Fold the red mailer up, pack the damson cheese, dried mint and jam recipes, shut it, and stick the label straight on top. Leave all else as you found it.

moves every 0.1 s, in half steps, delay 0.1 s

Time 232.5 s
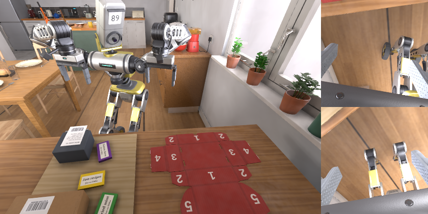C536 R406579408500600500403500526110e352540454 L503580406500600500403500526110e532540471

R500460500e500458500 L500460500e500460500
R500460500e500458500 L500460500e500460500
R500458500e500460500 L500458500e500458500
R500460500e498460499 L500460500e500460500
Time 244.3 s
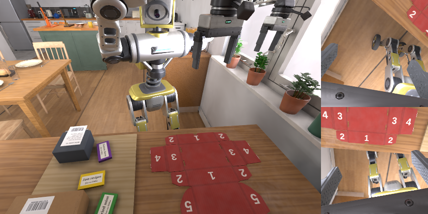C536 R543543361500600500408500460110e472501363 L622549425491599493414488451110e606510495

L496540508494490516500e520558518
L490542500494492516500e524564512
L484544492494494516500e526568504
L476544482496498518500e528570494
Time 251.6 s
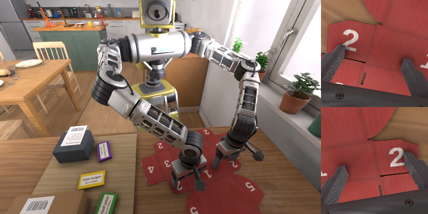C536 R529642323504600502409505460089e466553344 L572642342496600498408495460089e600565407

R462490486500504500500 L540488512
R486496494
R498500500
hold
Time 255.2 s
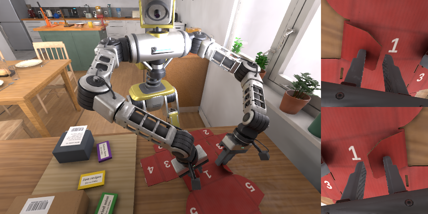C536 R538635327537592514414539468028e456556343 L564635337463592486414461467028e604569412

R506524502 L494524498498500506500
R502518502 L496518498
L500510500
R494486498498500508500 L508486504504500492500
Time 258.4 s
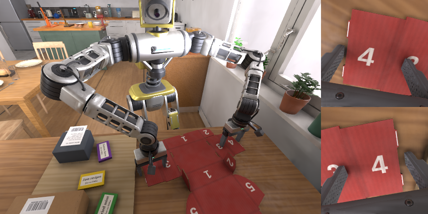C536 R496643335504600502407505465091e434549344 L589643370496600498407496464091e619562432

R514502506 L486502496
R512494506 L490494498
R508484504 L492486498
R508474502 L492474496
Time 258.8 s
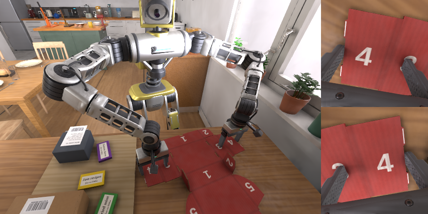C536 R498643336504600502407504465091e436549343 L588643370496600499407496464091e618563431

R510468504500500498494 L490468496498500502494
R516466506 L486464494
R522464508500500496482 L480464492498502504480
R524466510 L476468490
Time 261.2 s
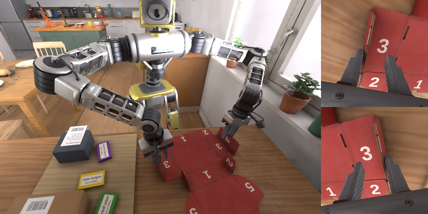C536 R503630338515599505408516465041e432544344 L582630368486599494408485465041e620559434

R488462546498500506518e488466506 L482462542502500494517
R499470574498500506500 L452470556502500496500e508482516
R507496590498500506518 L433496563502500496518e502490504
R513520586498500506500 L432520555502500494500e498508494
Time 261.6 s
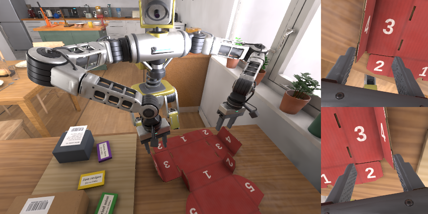C536 R501624349510599504407511465073e429539345 L576624378490599496407489465072e622556438

R517538574498500506513 L440538544504500494514e490520478
R520556548500500506500 L456556522504500496500
R518562522500500504500 L472562502502500496500
R512542506 L486542498
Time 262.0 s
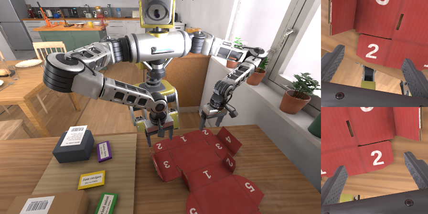C536 R504634362506600502407506464089e440542343 L565634385494600498407494464090e620559434

R504516500
L500502500
hold
R500502500500500502500 L500504500
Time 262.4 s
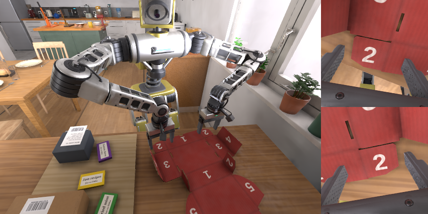C536 R505637363505600502407506465089e443545342 L564637385495600498407494464090e619562432

R498516498 L496516498
R498532498 L492532498
R500532500 L492532498
R504520500 L494520498
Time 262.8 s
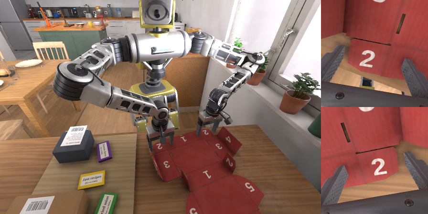C536 R505642362504600502407505465089e444548342 L563642385495600498407494464090e618564431

R506510502 L494508496
R510504504 L490504496500500500500
R514502504500498498500 L486504494
R514500506 L486502494
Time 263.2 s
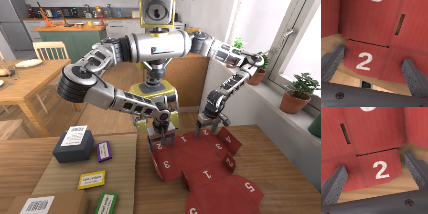C536 R506643363503600501407504464090e447549342 L562643384496600499407496464091e617566429

R510494504 L488494496
R508486502 L490486498
R512474502 L490476496
R514468504502500496494 L486470494498500504494
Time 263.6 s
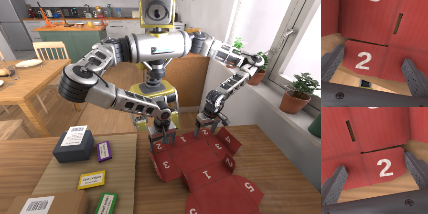C536 R507642363503600501407503464091e447549342 L561642384497600499407496464091e616566428

R516466506 L484466494
R520466508502500496480 L478464492498502504482
R524468510 L476468492
R532474514502498492477 L468476490496502508477
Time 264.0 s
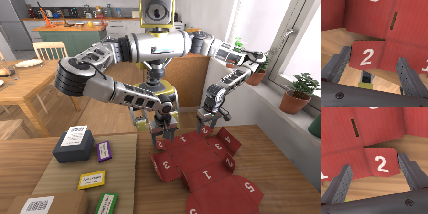C536 R508634363501600501407502464072e447545342 L560634383498600499407498463073e617563427

R526484510504500488500 L474486492496502510500e500492496
R530498512508500484481 L470498490496502516481
R524504510508500480500 L474504492494502520500
R522514508510500478495 L476514492494500524495
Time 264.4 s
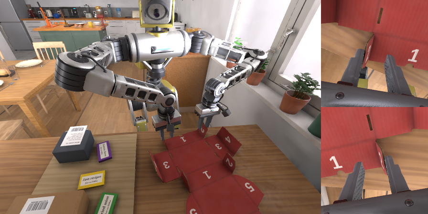C536 R512628365507600502407507464033e448541342 L556628382494600497407493464033e616559425

R524522510512500476500 L474522490492500526500
R526528510512500474500 L472528490490500528500
R526538510510500474500 L474538492490500528500
R520546508510500476500 L480548494492500526500
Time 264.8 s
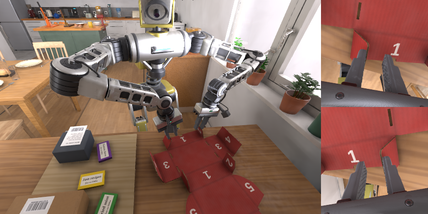C536 R518629367524597509410526465028e443545342 L550629380476597490410474465028e618562429

R524532506508500474500 L478534490490500524500
R516524506506500478500e486524504 L482524494492500520500
R510524504504500486500e492516502 L488524496494500514500
R506524502502500494500e496520502 L494524496
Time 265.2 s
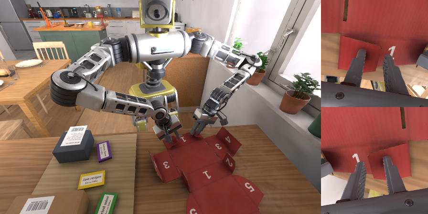C536 R522637369539591515415542467028e439553343 L546637378461591485415458467028e618568434

R504518502502500498500e502518502 L498518498498500502500
Re504504500 L500510500500500500500
R494484496496500508500 L508484504504500492500
R484464492494500518500 L518464506508500482503
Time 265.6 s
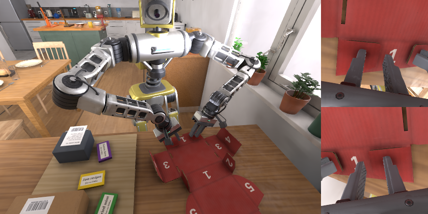C536 R522639369540590516416543468028e439556343 L545639378460590484416457467028e618570435

R474458490492500522500 L526458508508500478500
R466466488492500522506 L532466512508500478503
R464478488492500522500 L536476514508500478500
R466484486492500520500 L536484514508498480507
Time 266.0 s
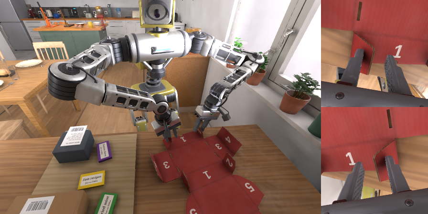C536 R516631367525596510410527465034e440548343 L551631380475596490410473465034e618565432

R482474486496500512500 L524476508510486486500e502478492
R500464484 L510464504510472492504e500476488
R516472480500500502500 L502472502508464494500e500482490
R526490476498500504500 L502488502506462498504
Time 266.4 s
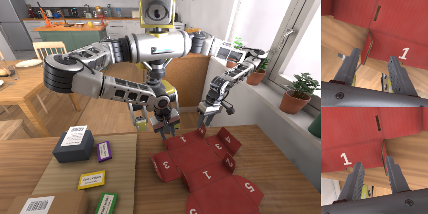C536 R514625363518598507408520465034e440542343 L556625382485599494414484451045e619560431

R530502476498500506500 L502498500504462500500
R528508476498500506504 L502500500504462500503
R528508476498500506500 L500502502504462498500
R526508476496500506510 L500502502506462498503
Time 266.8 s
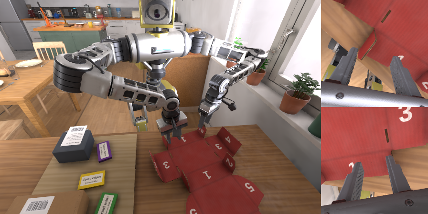C536 R520626358514599506408515465038e446542342 L556624382488599493432487428052e619560431

R524510478496500504500 L502502502506464500500
R520512480498500504509 L502502502504464500504
R514514482498500506500 L502502502504462500500
R510516484498500506511 L500502502504462500503
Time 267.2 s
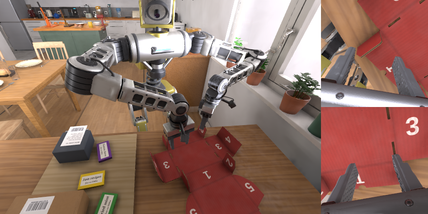C536 R525628354510599504407511464055e453543342 L556625383490599494454490412059e618561430

R508518486498500504500 L500502502504462498500
R506518486498500504511 L500500502504462498504e498498494
R504516488498500504500 L502500502504464500500
R502516490498500504511 L502502502504464500503
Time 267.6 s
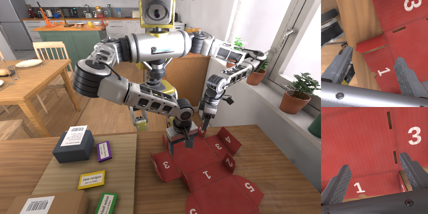C536 R526632350506600503407507464077e457545343 L557625383492600495481493402066e618562429

R502516492498500504500e516500502 L502502502506462500500
R502516492498500504511 L500502502506462500504
R502516490498500504500 L500502502504462498500
R502518490498500504511 L502502502504462498503
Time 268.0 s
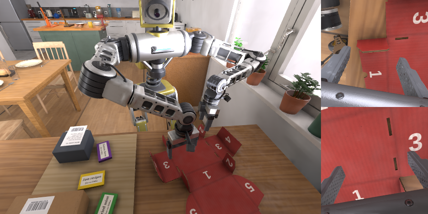C536 R527635349503600501407503464099e461546343 L557625384494600497509497400073e617562429

R502516490498500504500 L502500502504464500500
R500514492498500504500 L500500502504466500500
R500508496 L500500502502478498500
R500504498
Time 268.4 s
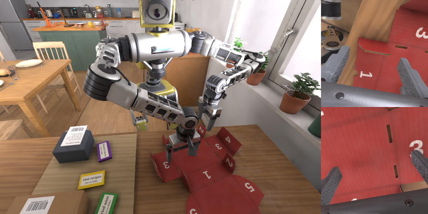C536 R527638347500600500407500464110e463548343 L557625384495600498535500406076e617564429

L500500500500500500500
hold
R500502500 L500504500
R498514498 L500516498
R498524496 L500530496
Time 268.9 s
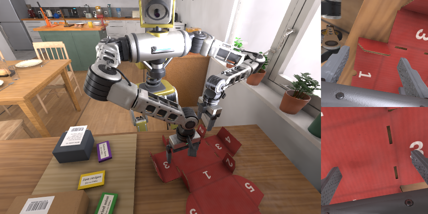C536 R527639347500600500407500464110e464549343 L557626384495600498536500407076e617564429

R498526498 L500540498
R500520500 L500540500
R500516500 L500532498e496512498
R500518500 L500526496e498504496
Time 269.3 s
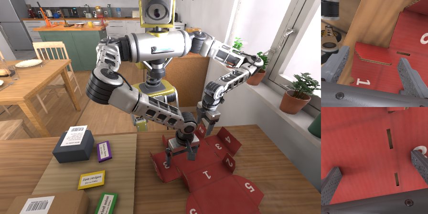C536 R527643346500600500407500464110e464552344 L557633383495600498536500407076e616567429

R500526500 L502514494
R500532500 L504504492
L504500488
L506496484
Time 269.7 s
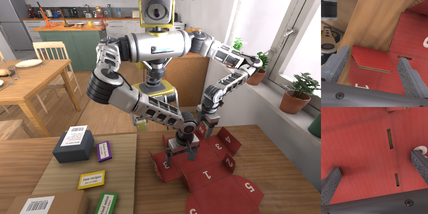C536 R527643346500600500407500464110e464552344 L557636383496600498536499407076e615568428

L510484478
L514474468
L516472460
L516472454
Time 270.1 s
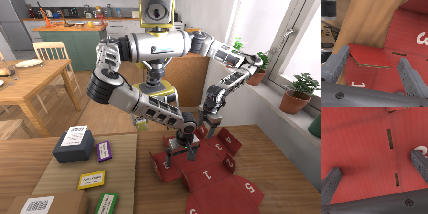C536 R527643346500600499406500465110e465552344 L558633380495600499535501407077e615567427

R496534502 L520478450
L522484446
L524496444
L522508446
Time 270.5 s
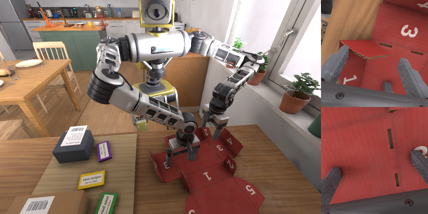C536 R527643346500600499406500466110e465552344 L561628372495600500536502407077e614564423

L522518452
L520526458
L516530468
L512532480
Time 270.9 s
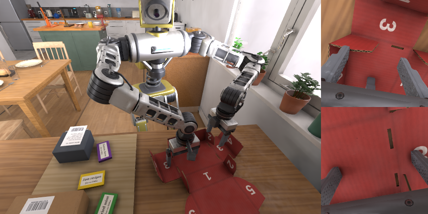C536 R527643346500600499406500466110e465552344 L565627362495600499536501407076e611564419

L508528490
L504522500
L498502516e510492510
L492482528498500498506
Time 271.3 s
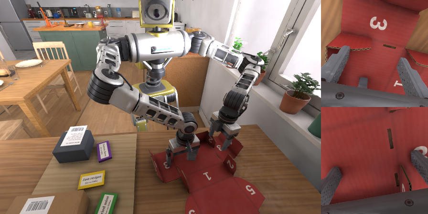C536 R527643346500600499406500466110e465552344 L566628359495600499536501407076e610564418

L496470508498496500500
L504468476498490500516
L512484440500484500500
L519502412500478500512
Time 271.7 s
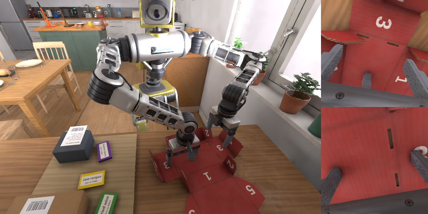C536 R527643346500600499406500466110e465552344 L565623360495600498539500408098e612561419

L519520410500478500500
L515536424500480500500
L508554454500488500500
L504562482e482520490
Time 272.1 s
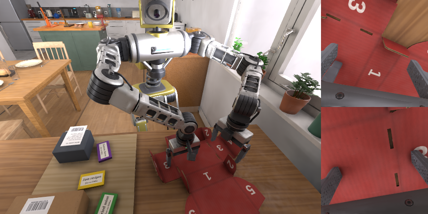C536 R527643346500600499406500466110e465552344 L569625343495600497553500415110e603563409

L502544498
L502518498
hold
hold
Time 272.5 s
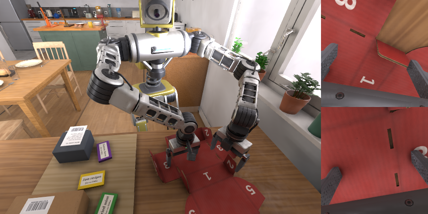C536 R527643346500600499406500466110e465552344 L569633341496600497554500416110e600566408

hold
hold
L498510496502502500500
L498516494502504500500
L496512500504504502500
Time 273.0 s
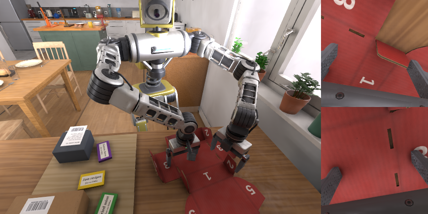C536 R527643346500600499406500466110e465552344 L569634341496600497554499416110e600566407

L494502510504502504500
L492488522508500504500
L488476532510500506500
L486474540512500506500
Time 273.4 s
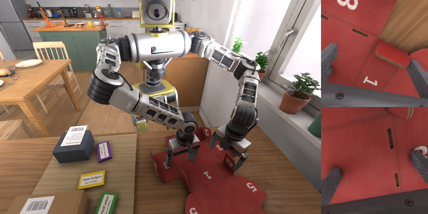C536 R527643346500600499406500465109e465552344 L568632343495600499552502415110e601566408

L484476544512500506500
L484482548514500508500
L484490550514500508500
L484502550514500506500
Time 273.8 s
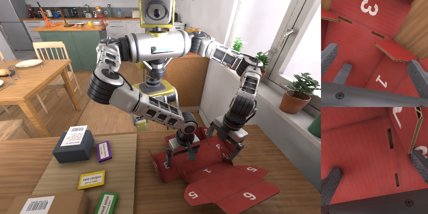C536 R527643346500600499407500464109e465552344 L565626351491600503552508415110e605564411

L482510550512500504500
L484520548510500504500
L488528542e510508514
L490534534
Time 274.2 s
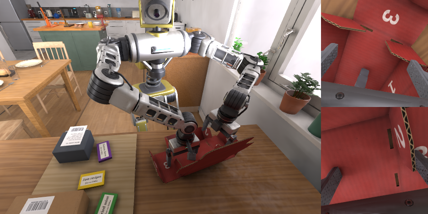C536 R527643346500600499407500464109e465552344 L561625361490599506551511415110e608564415

R496530502 L494538526508498504500
R496510498502502502500 L498534516
R494484498502504502500 L502528506510500504500
R484452500500504500500
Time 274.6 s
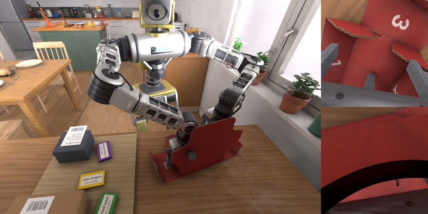C536 R527643346499600500407499464110e465552344 L560627364490599505552510415109e610565418

R478426506496500496489
R478424518492494494500
R486434530490490492474e466444500
R500454542484486490500e490452504
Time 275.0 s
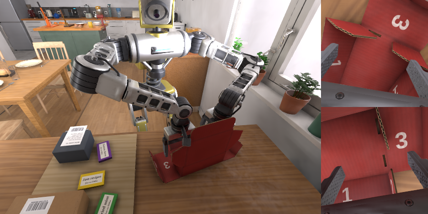C536 R522628349503600495407501463084e457543343 L560627364490599505552510415109e610565417

R514474554478482486476
R520486562478480484500
R520492562478480484481
R522502560476480484500
